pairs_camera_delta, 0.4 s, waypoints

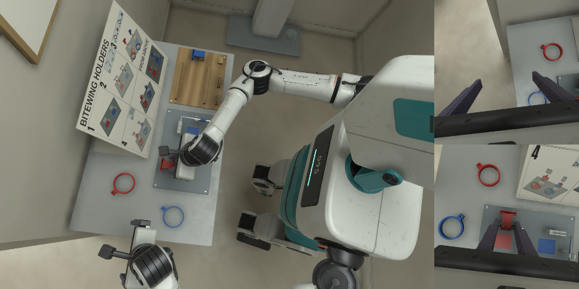R -150 67 902, -45 21 87, 13 -95 30, 38. L -241 291 753, -45 21 87, 11 -95 29, 128. Base. Camera 960, 11 -28 -95

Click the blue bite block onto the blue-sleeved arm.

R: position x=+3 y=-9 z=-34 | L: position x=+0 y=+0 z=+0 | base forward=+0 left=+0 turn_left=+0.0
